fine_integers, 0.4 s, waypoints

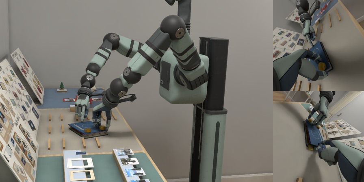R 521 75 17, 7 19 -98, 34 92 21, 0, tips 28 66 79, 24 92 102, 5 34 54, -8 31 49. L 455 238 36, 0 0 -100, -59 81 -1, 33, tips 12 -16 105, 20 -62 105, 5 -62 106, -8 -34 55. Base. Camera 655 1667 469, -22 -96 -19, -97 22 3
52097,7463,1652,5452,30376,3176,0,2779,6598,7939,2416,9212,10222,460,3353,5384,-845,3141,4943,45528,23821,3573,-9664,29876,-86,3330,1246,-1610,10458,2011,-6183,10509,473,-6216,10554,-849,-3406,5516,0,0,0

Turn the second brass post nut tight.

51983,7295,863,5466,30450,2746,0,2722,6673,7962,2343,8607,10424,460,3354,5374,-842,3143,4933,45696,23806,3520,-21453,22928,-115,3329,1234,-1594,10460,2013,-6219,10556,470,-6197,10549,-848,-3414,5529,-3,-6,1
